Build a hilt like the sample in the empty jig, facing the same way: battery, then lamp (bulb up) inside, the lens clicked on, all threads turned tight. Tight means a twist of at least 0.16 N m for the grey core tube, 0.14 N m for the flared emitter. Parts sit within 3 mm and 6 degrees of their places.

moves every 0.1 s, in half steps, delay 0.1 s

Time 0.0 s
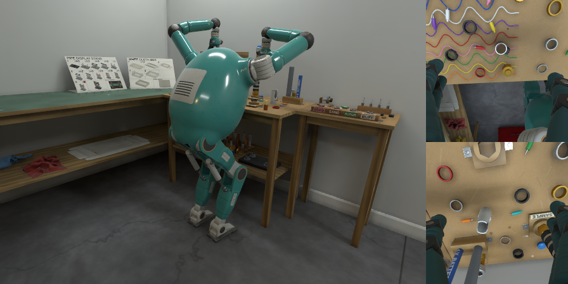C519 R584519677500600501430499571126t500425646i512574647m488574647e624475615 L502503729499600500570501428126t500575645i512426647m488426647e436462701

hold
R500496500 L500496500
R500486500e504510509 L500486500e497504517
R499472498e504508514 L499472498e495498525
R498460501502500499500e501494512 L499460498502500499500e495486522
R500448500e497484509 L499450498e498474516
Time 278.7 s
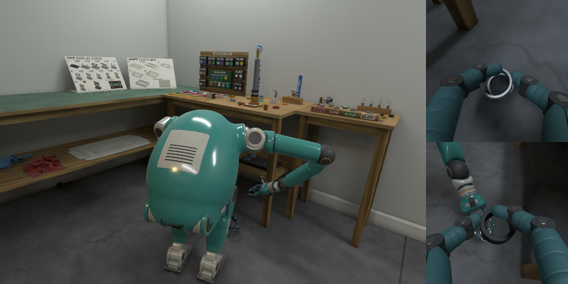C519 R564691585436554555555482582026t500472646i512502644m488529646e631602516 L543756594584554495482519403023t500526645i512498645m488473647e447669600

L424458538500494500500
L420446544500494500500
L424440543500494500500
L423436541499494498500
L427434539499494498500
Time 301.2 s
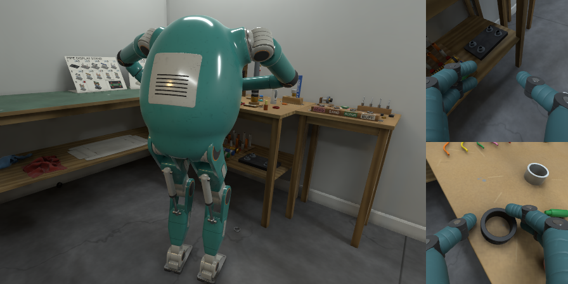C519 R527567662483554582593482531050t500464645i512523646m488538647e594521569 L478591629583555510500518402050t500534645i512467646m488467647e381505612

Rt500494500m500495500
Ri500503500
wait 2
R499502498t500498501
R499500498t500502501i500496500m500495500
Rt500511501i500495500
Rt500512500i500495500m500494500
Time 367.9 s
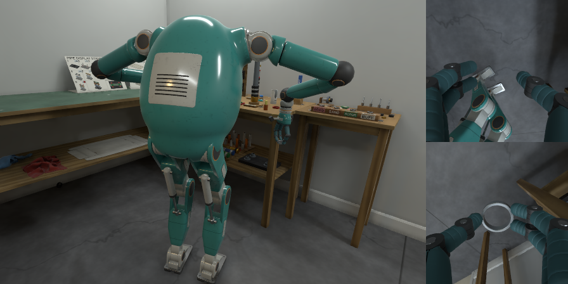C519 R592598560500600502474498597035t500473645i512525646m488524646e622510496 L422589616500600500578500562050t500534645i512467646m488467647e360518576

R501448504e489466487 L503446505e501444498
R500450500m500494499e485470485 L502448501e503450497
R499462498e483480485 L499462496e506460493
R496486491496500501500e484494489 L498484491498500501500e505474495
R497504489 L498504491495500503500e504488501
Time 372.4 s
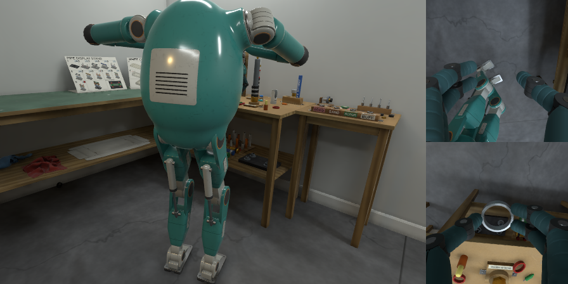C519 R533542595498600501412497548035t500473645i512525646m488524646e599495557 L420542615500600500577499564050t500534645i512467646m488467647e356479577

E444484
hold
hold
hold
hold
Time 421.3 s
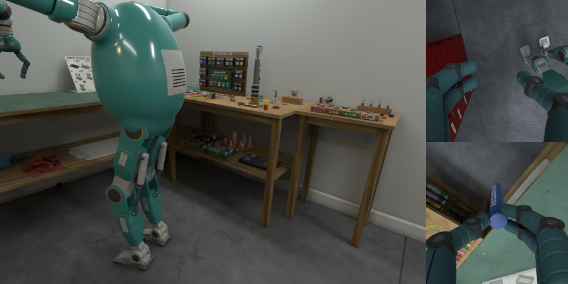C519 R378490675500600500400500500013t500484644i512512645m488516647e451447675 L300523509500600500574500567050t500534646i512467647m488467647e324445442

E586595
E587596
E567573
hold
hold
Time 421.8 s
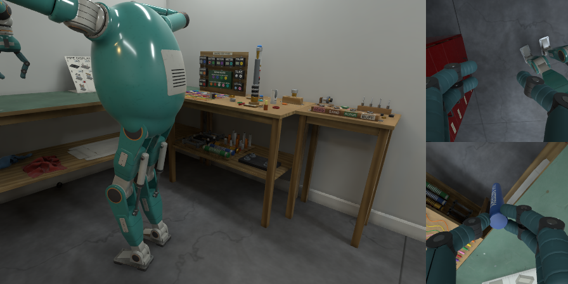C519 R378490675500600500400500500013t500484644i512512645m488516647e451447675 L300523509500600500574500567050t500534646i512467647m488467647e324445442

Ri500485494m500477489
hold
hold
hold
hold
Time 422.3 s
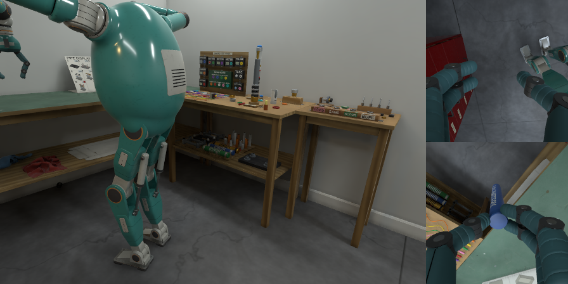C519 R378490675500600500400500500013t500484644i512512646m488515646e451447675 L300523509500600500574500567050t500534646i512467647m488467647e324445442

R499520494 L504522488500496500500
R496544489 L509544476500490500500
R493570481500496500500 L513560467500480500500
R490586476500494500500 L512562465500470500500
R491598473500492500500 L515564466500464500500
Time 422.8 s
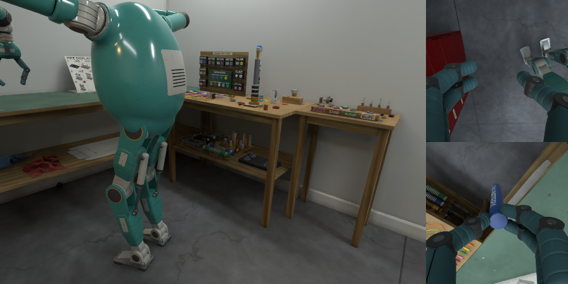C519 R377499673500600500400500499013t500484644i512512646m488515646e451447675 L301531505500600500569500573050t500534646i512467647m488467647e325448439

R491602473500490500500 L515566466501462502500
R491598473501490502500 L515564466501462502500
R490598471499490503500 L513564464500462500500
R491598473498490501500 L512564465500462500500e506516487
R491600473500490500500 L512564465500462500500e504516491
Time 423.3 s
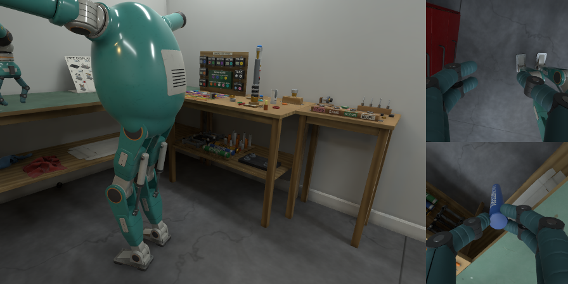C519 R374526665500600500400500490013t500484644i512512646m488515646e444447677 L305548496500600500540500592050t500534646i512467647m488467647e327454435

R491598473500490500500 L513562467500462500500e504518491
R491598473500490500500e427510513 L515564466500462500500e502524492
R489598474501490502500 L513568467501462502500e500526496
R490598476501490502500 L512570470501466502500
R491596477500492500500 L508560479501478502500
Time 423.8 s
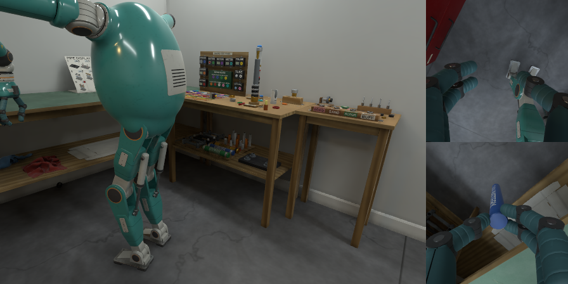C519 R371553658501600500402501481013t500484644i512512646m488515646e425450681 L309566487500600500505500600050t500534646i512467647m488467647e328460433

R494594478500494500500 L507550489500490500500
R494572485 L501528495500496500500
R498548492
R499522498
R502508499
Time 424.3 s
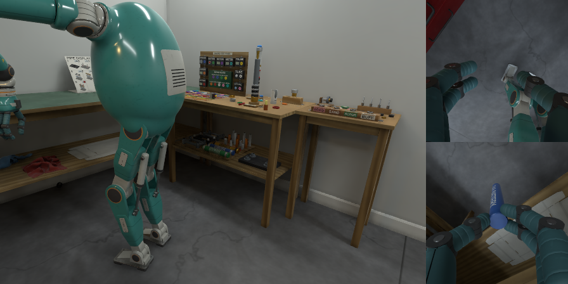C519 R369575653501600500403501477013t500484644i512512646m488515646e409460682 L310576483500600500494500600050t500534646i512467647m488467647e327465433

hold
hold
hold
R502504499 L502506499
R502512499499500498500e493508504 L504514500499500498500e494510501
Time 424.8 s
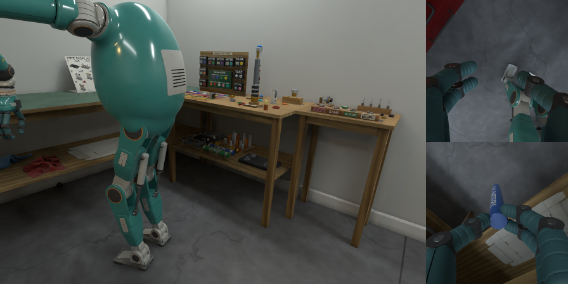C519 R369576653500600500403500477013t500484644i512512646m488515646e408461682 L310576483500600500494500600050t500534646i512467647m488467647e327465433

R504520500e492518507 L504522500e489518502
R504526500e494526510 L502528499499500498500e487526498
R500526500500500500500e497532511 L500528500e488530496
R502536499e497542514 L503536501e488538496
R500540500e501548513 L500540500500500500500e490542494
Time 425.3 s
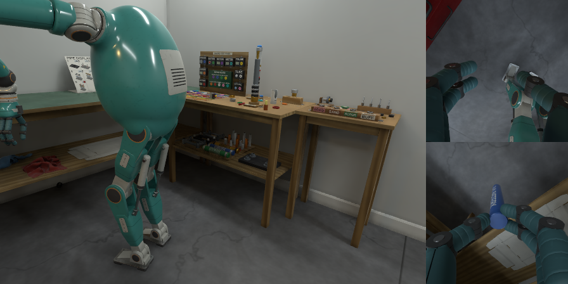C519 R371582653502600499403502477013t500484644i512512646m488515646e406466683 L311582483502600499494501600050t500534646i512467647m488467647e324471434

R498542501e502550511 L497544499e491548496
R497548499500500500500e499554510 L498550501e491550496
R497554499e495558508 L500556500e490554499
R498544501e499546505 L498544501e493544497
R498536501e500538504 L497536499e496536498
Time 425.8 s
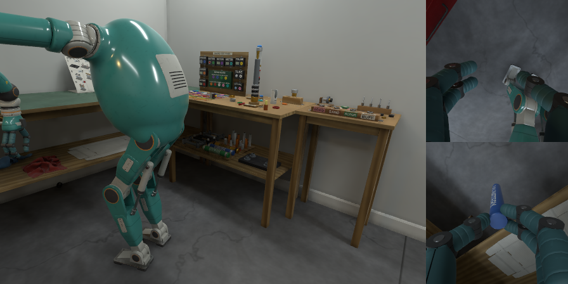C519 R371596653502600499403502477013t500484644i512512646m488515646e405481686 L311596483502600499494501600050t500534646i512467647m488467647e321484433

R500530500e505534504 L500532500e498532497
R500530500e505534504 L500530500e499532498
R500532500e504534502 L500534500e499534498
R500540500501500502500e502540503 L499542498e497540499
R497542499e502544503 L500544500501500502500e499542498
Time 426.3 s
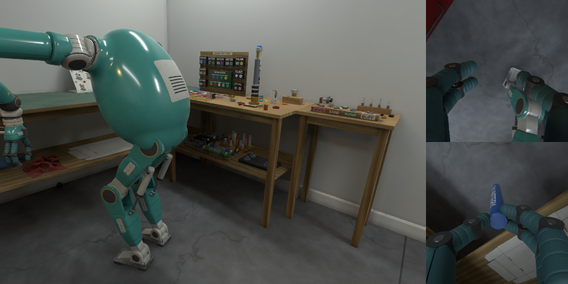C519 R370605653502600499403502477013t500484644i512512646m488515646e406491687 L311605483502600499494501600050t500534646i512467647m488467647e320494432

R498542501e502544503 L498542501e499542498
R498542501e502544503 L498542501e497544499
R500540500e501542502 L498542501e497540499
R500542500e499542503 L500544500e496542500
R500540500e499542503 L498542501e497540499
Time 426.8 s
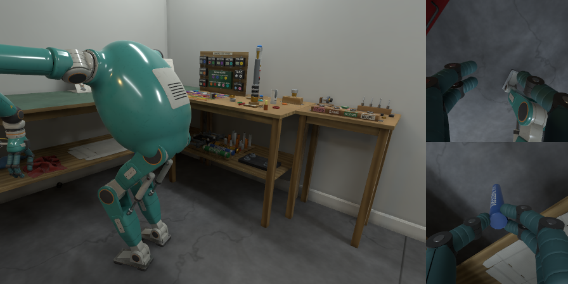C519 R370617653501600500403501477013t500484644i512512646m488515646e406503688 L311617483501600499494501600050t500534646i512467647m488467647e319505432

R499538498e499540503 L500540500e497538499
R499538498e499538503 L500538500e497536499
R498542501e497542502 L500542500e496540500
R498542501e499540503 L500544500e496540500
R500544500e497542502 L500546500e496542500
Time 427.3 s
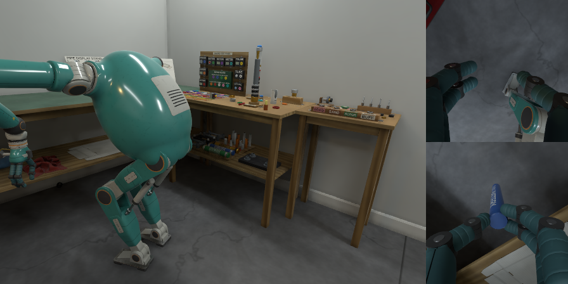C519 R370628653502600500403501476013t500484644i512512646m488515646e405514689 L311628483501600499494501600050t500534646i512467647m488467647e318516432

R500546500e497544502 L500546500e496544500
R500546500e498546504 L498548501e496544500
R500546500e498546504 L498548501e494544501
R500546500e498544504 L500546500e496544500
R500546500e498546504 L500546500e496544500
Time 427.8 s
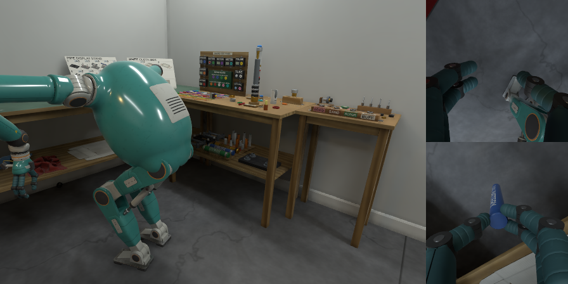C519 R370640653502600500403501477013t500484644i512512646m488515646e404527690 L310640483501600499494501600050t500534646i512467647m488467647e316528433

R500544500e499544503 L500546500e496544500
R498546501e498546504 L498548501e494544501
R497544499e499546503 L500546500e496542500
R500544500e499544503 L500544500e496542500
R500548500e498546504 L500548500e496546500
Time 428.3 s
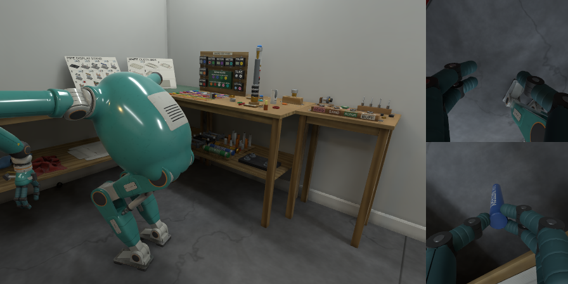C519 R369653653501600500403501476013t500484644i512512646m488515646e403539690 L310653483501600499494501600050t500534646i512467647m488467647e315540433

R500548500e498548504 L500550500e494546501
R500546500e499546503 L500546500e496544500
R500544500e501546502 L498544501501500502500e496542500
R497544499499500503500e501546502 L499546498e496542500
R500542500e501542502 L500544500e496542500
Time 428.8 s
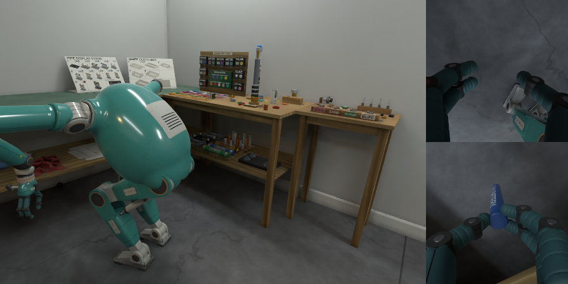C519 R369665653501600500403501477013t500484644i512512646m488515646e403552691 L310665483501600499494501600050t500534646i512467647m488467647e313552433

R498536501e501538502 L502540499e496538500
R501530502e505534501 L502536499499500498500e496534500
R500524500e511532498 L500530500e497530502
R500518500e513526499 L500524500501500497500e494524501
R499510498e509518499 L500516500e495514503
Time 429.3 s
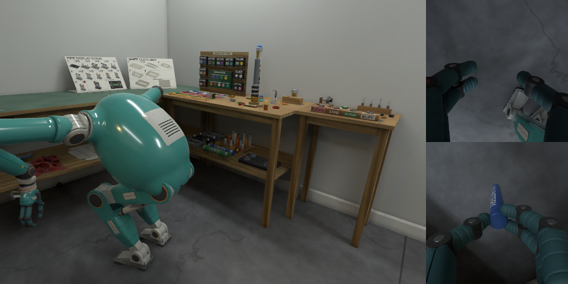C519 R369675654501600500403500477013t500484644i512512646m488515646e404562692 L310675483501600499494501600050t500534646i512467647m488467647e312562433

Re504508500 Le497508499
L502504499
hold
hold
hold
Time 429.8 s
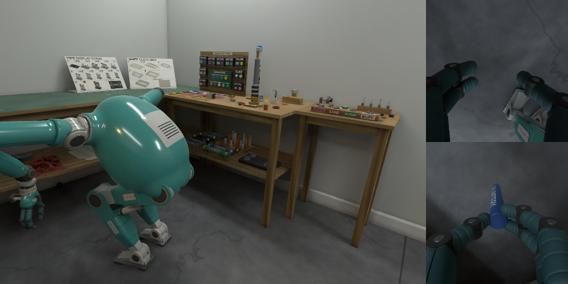C519 R369676653500600500403500477013t500484644i512512646m488515646e405564691 L310677483502600500494500600050t500534646i512467647m488467647e312564434

hold
R500506500e504510500 L497508502e495508503
R500516500e507520500 L498516501e493516504
R498518501e504522500 L503520498499498498500e492514502
Re504512500 Le495506503
hold
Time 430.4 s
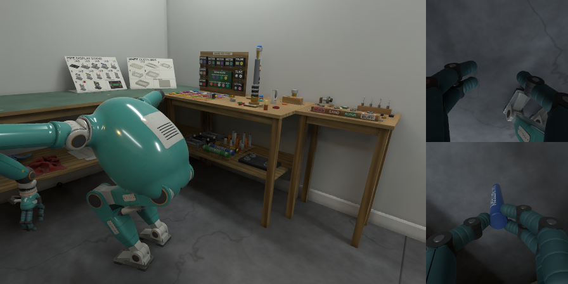C519 R369678653500600500403500476013t500484644i512512646m488515646e406567691 L310680483502600499494501600050t500534646i512467647m488467647e311566434

hold
hold
hold
R505508501500506500500t500530483i500478490m500471485
R511518503500516500500t500532481i500477489m500469483
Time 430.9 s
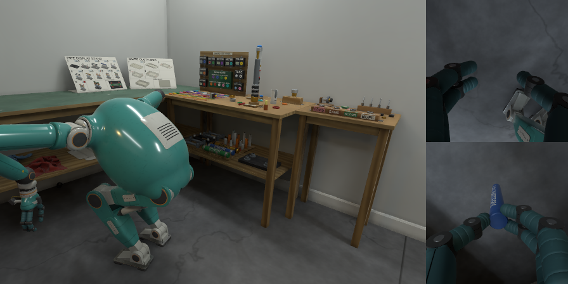C519 R369679653500600500403500477013t500484644i512512646m488515646e406567691 L310680483502600499494501600050t500534646i512467647m488467647e311566434

R517528501503524501500
R523534500503530501500
R528538500500534500500
R526538501500536500500
R526540501500536500500
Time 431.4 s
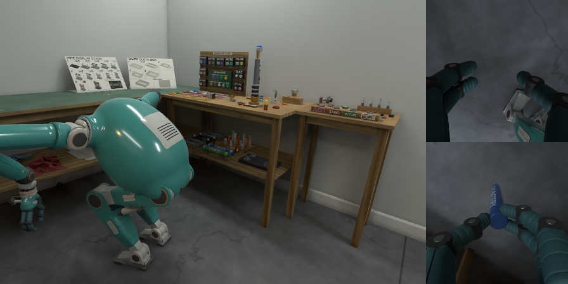C519 R374686654500600500400500499012t500485644i512512646m488515646e399569693 L310680483502600499494501600050t500534646i512467647m488467647e311566434

R526540501500536500500e475528505 Le499500498
R526538501500536500500e485532506
R528538500500536500500e488534503 Le500502500
R525538499501536502500e489534502
R526536501500534500500e496534500
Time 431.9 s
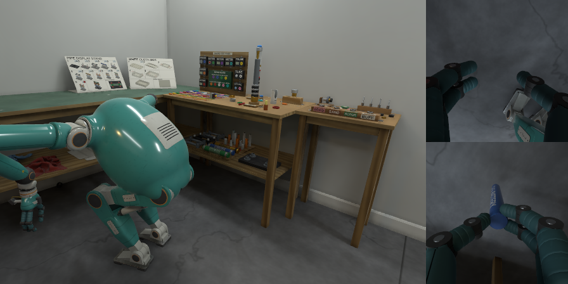C519 R381697654500600500405500531012t500485644i512512646m488515646e392576694 L310680483502600499494501600050t500534646i512467647m488467647e311566434

R520528502500526500500e500526500
R513518502500518500500e502518499
R506508499e504510500
hold
hold
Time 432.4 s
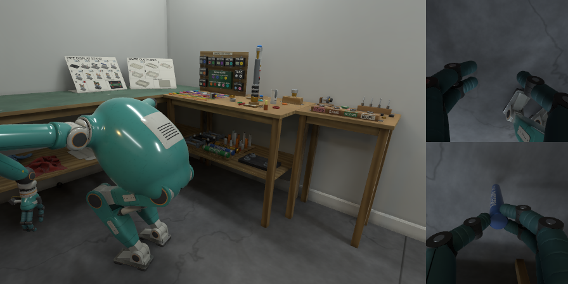C519 R386704654500600500414500550012t500485644i512512646m488515646e391583694 L310680483502600499494501600050t500534646i512467647m488467647e311566434

R501498502
hold
Re509500499
Re521502499
Re525504499
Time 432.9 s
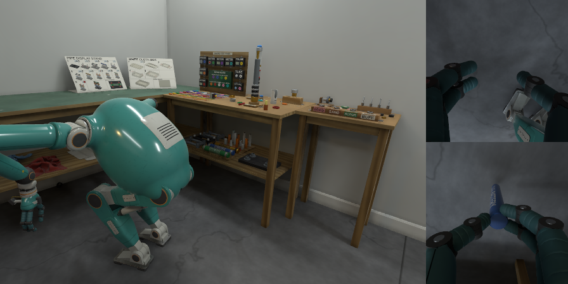C519 R386704654500600500413500550012t500485644i512512646m488515646e392583694 L310680483502600499494501600050t500534646i512467647m488467647e311566434

Re523502500
Re522504498
hold
Re518502499
R499498498e521506497
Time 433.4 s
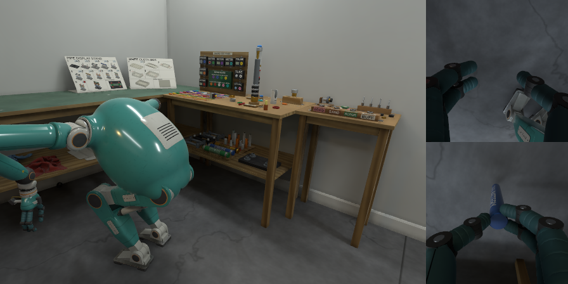C519 R386704654500600500413500550012t500485644i512512646m488515646e398583694 L310680483502600499494501600050t500534646i512467647m488467647e311566434

R502500499500502500500e520506498 L500500500
Re520506498
Re524504497
hold
Re520504498
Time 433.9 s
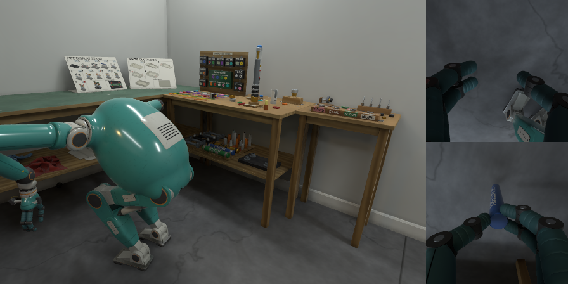C519 R386704654500600500414500551012t500485644i512512646m488515646e404585694 L310680483502600499494501600050t500534646i512467647m488467647e311566434

Re523508496
Re526506496
Re526506496
Re529508494
Re529508494
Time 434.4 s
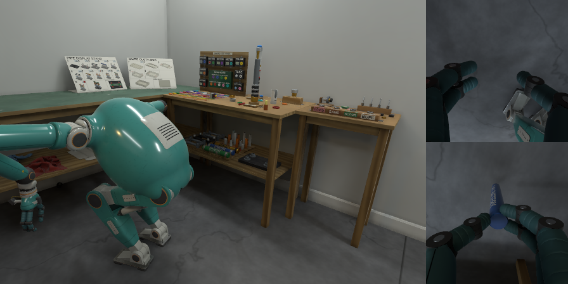C519 R386704654500600500414500551012t500485644i512512646m488515646e410586693 L310680483502600499494501600050t500534646i512467647m488467647e311566434

Re530512492
Re534512491
Re538514489
Re543518486
Re550522482
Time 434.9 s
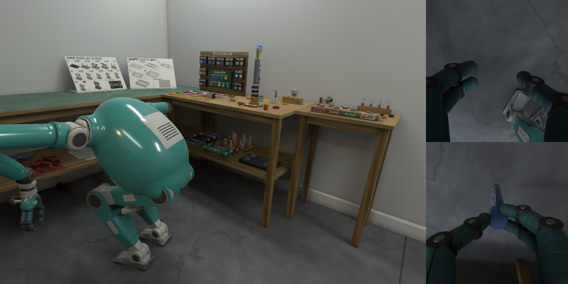C519 R386704654500600500414500551012t500485644i512512646m488515646e418589691 L310680483502600499494501600050t500534646i512467647m488467647e311566434

R501500497e557526478
Re556530473
Re560532469
Re564536462
Re553534464
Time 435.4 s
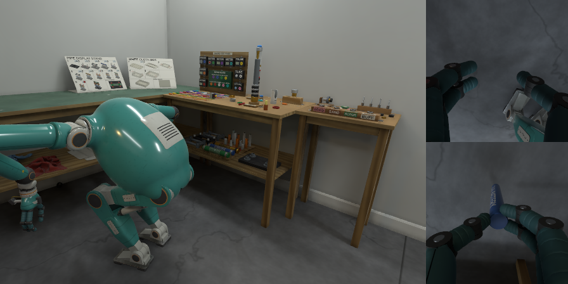C519 R385704654500600500414500551012t500485644i512512646m488515646e433596684 L310680483502600499494501600050t500534646i512467647m488467647e311566434

hold
hold
Re503502498
hold
hold
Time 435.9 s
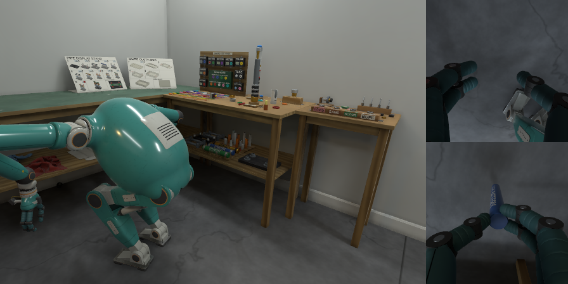C519 R386704654500600501414500551012t500485644i512512646m488515646e440601680 L310680483502600499494501600050t500534646i512467647m488467647e311566434

R488502503503500505500
R471506506506500510500
R455512510510500517500
R443514513512500521500
R436516515514500524500
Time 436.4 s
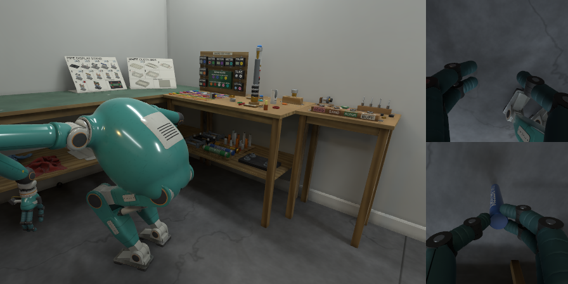C519 R380705655493600505414492550012t500485644i512512646m488515646e441605678 L310680483502600499494501600050t500534646i512467647m488467647e311566434

R436516515514498524500
R438518514514500524500
R436516515513500525500
R436516515513500525500
R436516515514500524500
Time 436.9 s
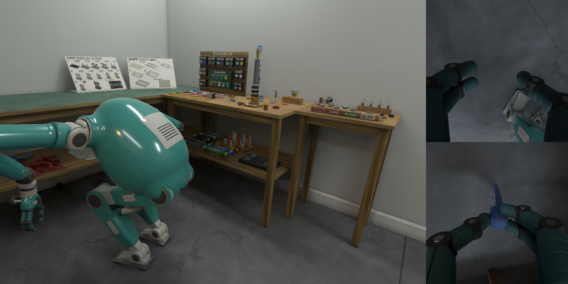C519 R363710660472594517419467548012t500485644i512512646m488515646e442619670 L310680483502600499494501600050t500534646i512467647m488467647e311566434

R438518514514500524500
R438518516514500524500
R436518515515500526500e486548464
R436516515515500526500e484548461
R436516515514498524500t500531482i500477488m500468482
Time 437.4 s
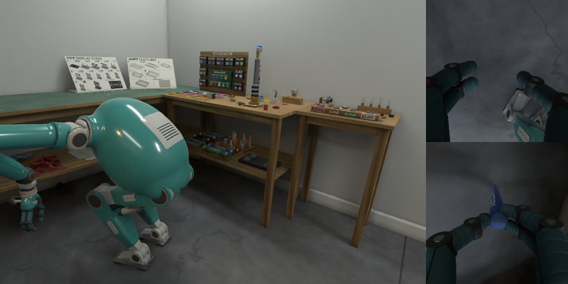C519 R345714664452583529429444542012t500485644i512512646m488515646e439633661 L310680483502600499494501600050t500534646i512467647m488467647e311566434

R438518516514500524500
R435518516514500527500
R436518515513500525500
R436516515514500524500
R443516513513500522500
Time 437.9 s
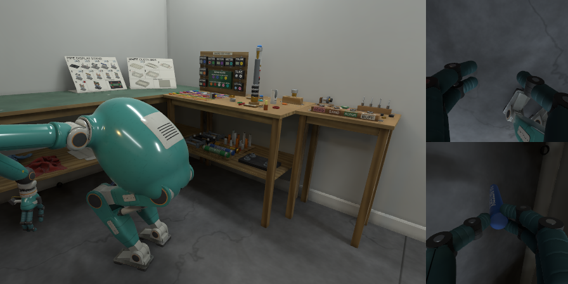C519 R328719669435566538443425534012t500485644i512512646m488515646e432646648 L310680483502600499494501600050t500534646i512467647m488467647e311566434

R463510508509500515500
hold
hold
hold
hold
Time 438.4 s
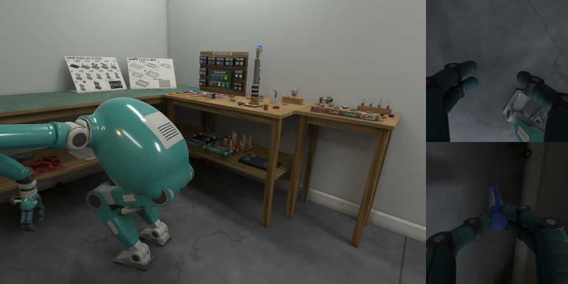C519 R319721671428556542452417528012t500485644i512512646m488515646e427653638 L310680483502600499494501600050t500534646i512467647m488467647e311566434

R493498504501500502500
R479496515505498504500e484510496
R460494531510494506500e467518484
R447494543514492508500e453526472
R438492549518492510500e437530461
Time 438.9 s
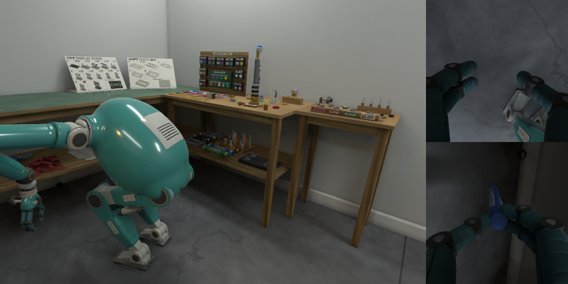C519 R313720675426552542453415523012t500485644i512512646m488515646e424655637 L310680483502600499494501600050t500534646i512467647m488467647e311566434

R437494547519492512500e427532452
R442496539520492514500e421528449
R448500526520494514500e417524447
R457504509518498515500e421516445
R465506495515500514500
